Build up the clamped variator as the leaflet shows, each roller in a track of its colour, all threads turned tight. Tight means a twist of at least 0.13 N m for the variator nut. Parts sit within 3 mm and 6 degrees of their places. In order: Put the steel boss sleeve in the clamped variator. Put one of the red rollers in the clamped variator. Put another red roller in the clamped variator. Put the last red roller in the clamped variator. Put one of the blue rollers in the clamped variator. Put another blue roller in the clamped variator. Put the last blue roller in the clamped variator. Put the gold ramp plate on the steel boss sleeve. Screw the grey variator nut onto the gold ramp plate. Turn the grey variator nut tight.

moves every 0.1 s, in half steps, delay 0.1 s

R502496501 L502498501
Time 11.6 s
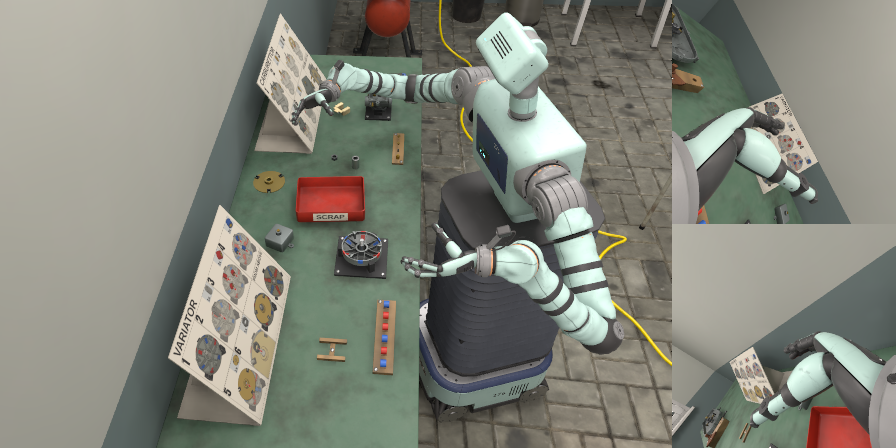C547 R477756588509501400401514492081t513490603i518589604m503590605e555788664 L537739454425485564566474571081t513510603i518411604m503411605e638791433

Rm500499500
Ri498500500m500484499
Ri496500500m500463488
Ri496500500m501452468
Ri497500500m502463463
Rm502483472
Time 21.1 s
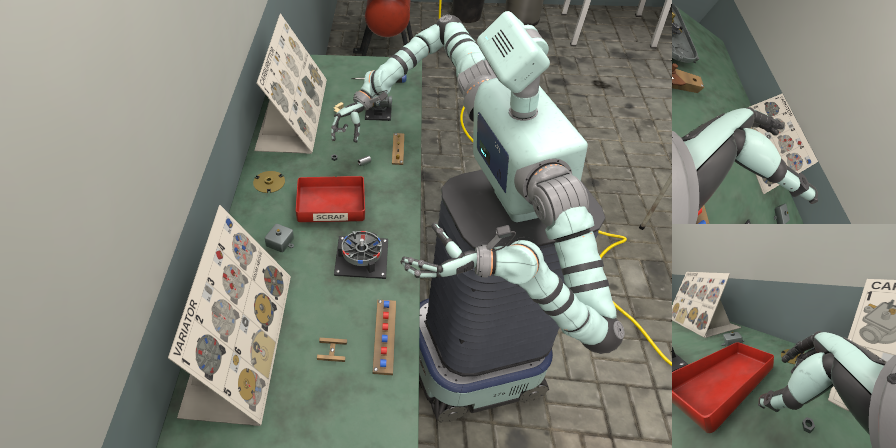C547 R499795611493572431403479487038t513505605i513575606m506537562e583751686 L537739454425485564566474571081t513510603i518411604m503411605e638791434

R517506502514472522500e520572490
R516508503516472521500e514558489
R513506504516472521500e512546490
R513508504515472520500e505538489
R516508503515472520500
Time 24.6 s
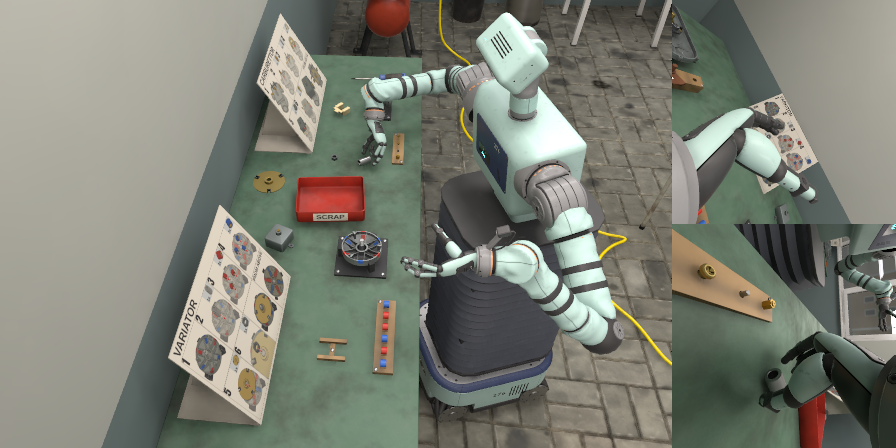C547 R518821618457587476548500412031t513509605i513568606m506537562e589788676 L537739454425485564566474571081t513510603i518411604m503411605e638791433

Rt500508500i500487500
Rt500509500i501486500
Rt500511500i500493500
Rt500512499i501493499
Rt500503499i501494498
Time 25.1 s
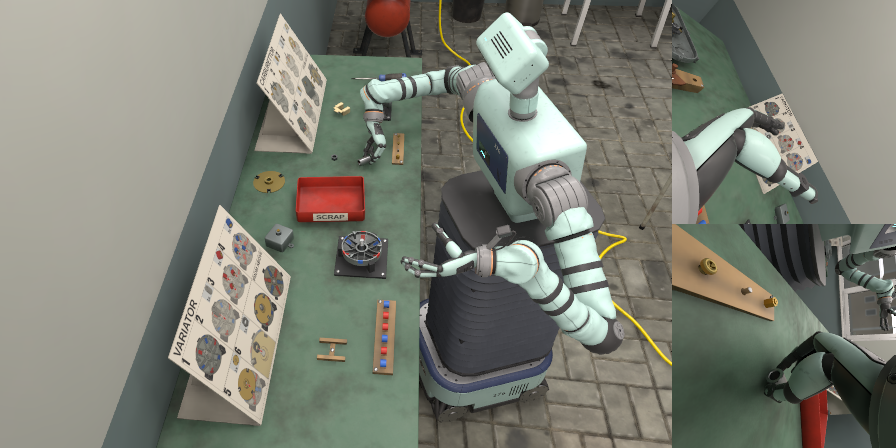C547 R518821618457587476548500412013t513520605i513553606m506537562e589788676 L537739454425485564566474571081t513510603i518411604m503411605e638791433

R502494501t501506497i502488496m500500498
R502480501498502499500t502511496i503483494m500500497
R500460500497504496500t502515496
R498440499496506494500t501516496m500500497
R498424499495508491500
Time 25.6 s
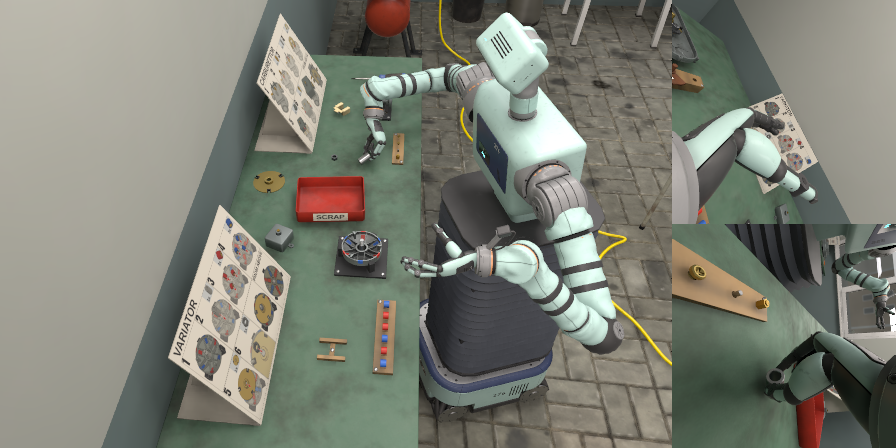C547 R517817618458587476547499412012t513520605i514550605m506537560e588785677 L537739454425485564566474571081t513510603i518411604m503411605e638791433

R494414499494510486500m500500497
R488410497491514482500t501515496
R481426493490518480500
R474448490489520477500m500500498
R471464490489522477500
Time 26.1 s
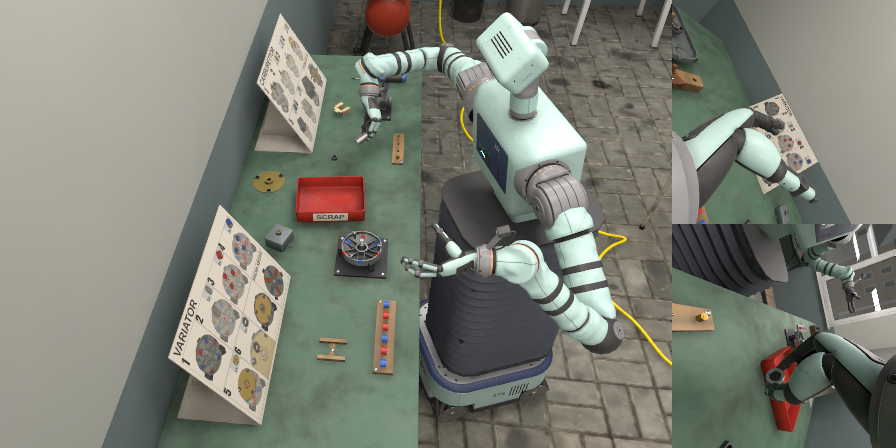C547 R515796617468591475535487407011t513520604i514551605m506537556e581770682 L537739454425485564566474571081t513510603i518411604m503411605e638791433

R471474490489522477500
R472482489487522476500t502515496m500500498
R470488488487522476500
R469492490489522477500
R469494490489522477500
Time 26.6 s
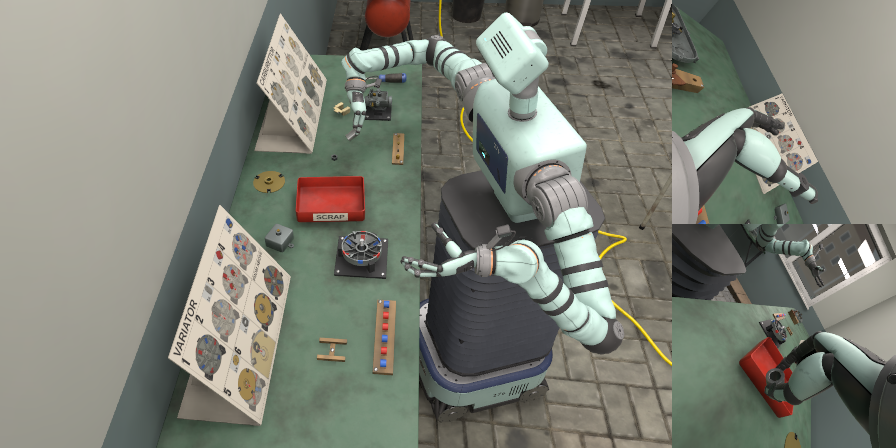C547 R506790614485594470509471405011t513520604i514551605m506537554e572764682 L537739454425485564566474571081t513510603i518411604m503411605e638791433

R469496490489522477500
R468498489489522477500
R468498489489522477500
R468498489490522475500
R466498488490522475500
